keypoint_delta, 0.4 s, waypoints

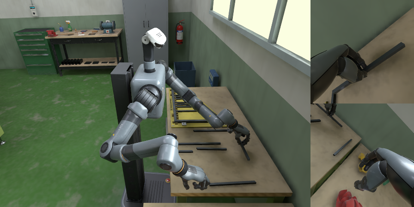R 138 733 560, 5 100 1, 100 -5 6, 41, tips 17 18 124, 26 76 125, 6 76 125, -13 41 66. L 499 861 956, 7 100 -1, -100 7 5, 6, tips 16 -37 123, 25 -59 124, 6 -59 124, -13 -41 59. Base. Camera 909, -2 51 86, 100 4 0

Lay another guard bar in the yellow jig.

R500500500495500500504499500t500500499i500501500r500500500 L496490507505499500494500500t506465481i499517492m500518490r500499498 B500500500
